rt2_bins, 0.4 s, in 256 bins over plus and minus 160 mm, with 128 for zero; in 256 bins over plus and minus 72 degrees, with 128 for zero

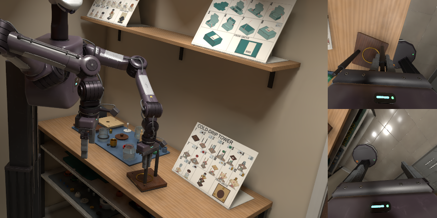R 269 -397 416, 0 0 -100, 0 -100 0, 110. L 465 38 136, 0 0 -100, -66 -75 0, 16. Base. Camera 502 -1574 997, 1 94 -33, 99 2 10

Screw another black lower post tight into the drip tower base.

0 128 128 128 128 128 128 0 126 129 124 128 127 127 254 128 128 128
